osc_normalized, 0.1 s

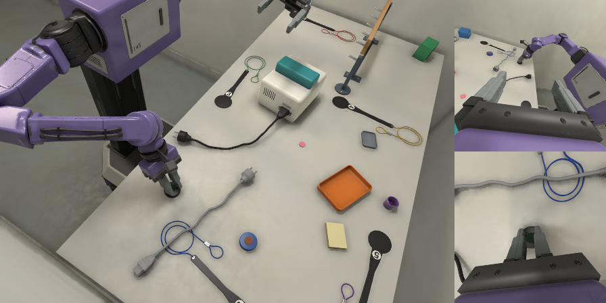R 481 -330 829, 40 -5 -91, -13 -99 -1, 20. L 483 159 1119, -11 -94 -32, -98 6 16, 94. Base. Camera 762 -612 1572, -25 52 -82, 84 54 9

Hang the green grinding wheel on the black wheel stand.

[0.000, 0.000, 0.000, 0.000, 0.000, 0.000, 0.29, 0.000, 0.000, 0.000, 0.000, 0.000, 0.000, -1.00, 0.000, 0.000, 0.000]
